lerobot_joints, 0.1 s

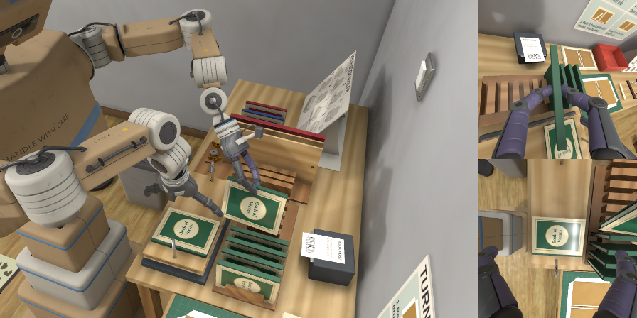R joints 104 -8 -95 66 -75 19 165, 405 39 187, -2 23 -97, 100 5 -1, 126, tips 0 -97 131, 0 97 132. L joints 103 32 -100 99 -47 -18 -114, 565 115 241, 62 -38 -69, -11 -91 40, 6, tips 0 11 144, 0 -12 146. Torso joints 508. Base. Camera 680 -473 914, -19 69 -69, 94 32 6
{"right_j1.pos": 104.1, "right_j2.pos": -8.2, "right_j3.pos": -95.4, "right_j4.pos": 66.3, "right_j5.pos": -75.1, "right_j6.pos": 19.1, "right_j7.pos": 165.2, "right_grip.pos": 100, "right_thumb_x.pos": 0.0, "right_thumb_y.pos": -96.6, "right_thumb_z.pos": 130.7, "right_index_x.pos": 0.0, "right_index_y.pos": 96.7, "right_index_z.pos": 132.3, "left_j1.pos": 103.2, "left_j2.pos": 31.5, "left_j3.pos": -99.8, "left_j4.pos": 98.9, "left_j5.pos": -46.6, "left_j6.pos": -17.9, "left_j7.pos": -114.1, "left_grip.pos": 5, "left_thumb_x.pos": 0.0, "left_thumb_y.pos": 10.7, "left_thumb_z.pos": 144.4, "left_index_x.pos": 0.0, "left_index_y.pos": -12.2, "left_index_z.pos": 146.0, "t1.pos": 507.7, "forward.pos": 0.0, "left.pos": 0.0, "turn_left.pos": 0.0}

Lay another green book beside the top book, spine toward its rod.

{"right_j1.pos": 102.9, "right_j2.pos": 4.0, "right_j3.pos": -87.7, "right_j4.pos": 78.1, "right_j5.pos": -72.1, "right_j6.pos": 18.2, "right_j7.pos": 167.0, "right_grip.pos": 100, "right_thumb_x.pos": 0.0, "right_thumb_y.pos": -96.7, "right_thumb_z.pos": 130.5, "right_index_x.pos": 0.0, "right_index_y.pos": 96.3, "right_index_z.pos": 132.6, "left_j1.pos": 96.7, "left_j2.pos": 46.0, "left_j3.pos": -96.9, "left_j4.pos": 111.7, "left_j5.pos": -34.0, "left_j6.pos": -18.8, "left_j7.pos": -115.8, "left_grip.pos": 0, "left_thumb_x.pos": 0.0, "left_thumb_y.pos": -15.4, "left_thumb_z.pos": 129.4, "left_index_x.pos": 0.0, "left_index_y.pos": 28.8, "left_index_z.pos": 118.0, "t1.pos": 508.2, "forward.pos": 0.0, "left.pos": 0.0, "turn_left.pos": 0.0}
